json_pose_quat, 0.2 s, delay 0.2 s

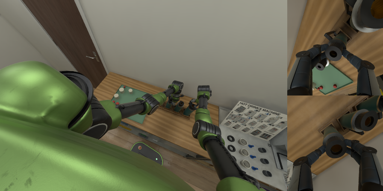R 671 -168 203, 7 16 -98, 37 91 18, 41, tips 0 -29 144, 12 29 146, -12 29 146. L 643 36 169, 19 16 -97, -74 -62 -25, 31, tips 0 24 144, 12 -24 146, -12 -25 146. Base. Head 31 58. Camera 95 35 1020, 46 27 -85, 51 -86 0
{"right": {"position": [0.671, -0.168, 0.203], "rotation": [0.020, 0.189, 0.978, 0.086], "gripper": 0.041, "thumb": [0.000, -0.029, 0.144], "index": [0.012, 0.029, 0.146], "middle": [-0.012, 0.029, 0.146]}, "left": {"position": [0.643, 0.036, 0.169], "rotation": [0.112, -0.899, 0.420, -0.054], "gripper": 0.031, "thumb": [0.000, 0.024, 0.144], "index": [0.012, -0.024, 0.146], "middle": [-0.012, -0.025, 0.146]}, "base": [0.000, 0.000, 0.000], "head": [0.533, 1.005]}

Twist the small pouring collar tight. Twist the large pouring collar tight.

{"right": {"position": [0.671, -0.167, 0.202], "rotation": [0.056, 0.637, 0.766, 0.068], "gripper": 0.027, "thumb": [0.000, -0.015, 0.141], "index": [0.012, 0.015, 0.143], "middle": [-0.012, 0.016, 0.143]}, "left": {"position": [0.643, 0.038, 0.167], "rotation": [0.076, -0.614, 0.780, -0.095], "gripper": 0.017, "thumb": [0.000, 0.005, 0.138], "index": [0.012, -0.008, 0.141], "middle": [-0.012, -0.008, 0.141]}, "base": [0.000, 0.000, 0.001], "head": [0.531, 1.005]}
